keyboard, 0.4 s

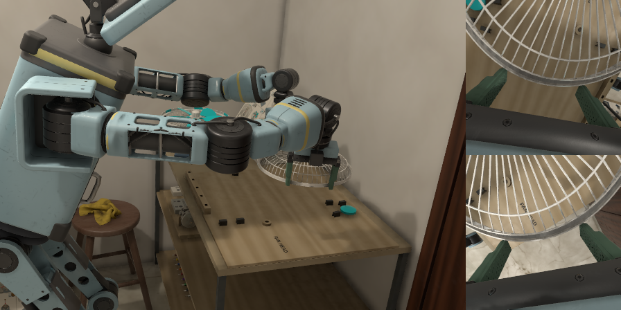R 242 535 1169, 0 99 14, 100 1 -5, 104. L 196 535 1439, 5 99 -12, -93 0 -38, 104. Base. Camera 754, 3 37 93, 100 -7 0

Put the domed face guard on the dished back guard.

R> x1 L> x1 B 3 1 2.9
